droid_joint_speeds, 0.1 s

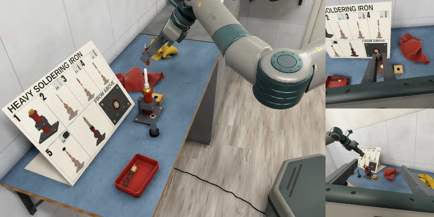R joints 54 45 -65 130 16 -30 -111, 603 -2 331, 60 80 -7, 75 -59 -29, 128. L joints 69 60 -61 101 47 -79 -123, 746 480 260, 63 22 -75, 34 -94 0, 15. Torso joints 762. Camera 225 1134 721, 45 -63 -64, -83 -55 -4

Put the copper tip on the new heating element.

[0.00, 0.00, 0.00, -0.01, 0.00, 0.01, 0.00, 0.00, -0.05, -0.02, -0.02, -0.05, -0.05, 0.06, 0.01, 0.91, 0.000]
